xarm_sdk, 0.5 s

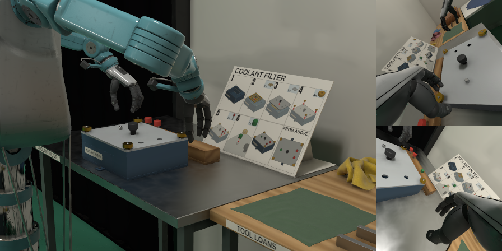R 416 -284 147, 0 0 -100, 91 41 0, 49, tips 16 15 124, 23 79 125, 6 79 125. L 450 133 147, 0 0 -100, -56 83 0, 44, tips 15 -17 124, 24 -77 125, 7 -77 125. Base. Camera -445 -1349 511, 60 76 -24, 79 -62 0
right.set_servo_cartesian([415.9, -284.2, 146.9, 180.0, -0.2, 114.2])
right.set_gripper_position(430)
right.move_thumb(15.6, 15.3, 124.2)
right.move_index(23.4, 79.0, 125.3)
right.move_middle(6.1, 78.8, 125.3)
left.set_servo_cartesian([450.4, 133.1, 147.1, 179.9, -0.2, -145.7])
left.set_gripper_position(391)
left.move_thumb(15.3, -17.4, 124.1)
left.move_index(23.9, -76.5, 125.3)
left.move_middle(6.5, -76.7, 125.3)
base.move(0.0, 0.0, 0.0)

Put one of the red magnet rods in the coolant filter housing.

right.set_servo_cartesian([415.7, -283.9, 146.9, 180.0, -0.2, 114.2])
right.set_gripper_position(429)
right.move_thumb(16.1, 15.5, 124.2)
right.move_index(23.5, 79.2, 125.3)
right.move_middle(6.1, 78.9, 125.3)
left.set_servo_cartesian([537.8, 138.7, 142.0, 180.0, 0.1, -128.3])
left.set_gripper_position(393)
left.move_thumb(14.6, -17.5, 124.0)
left.move_index(23.9, -76.7, 125.3)
left.move_middle(6.6, -76.4, 125.9)
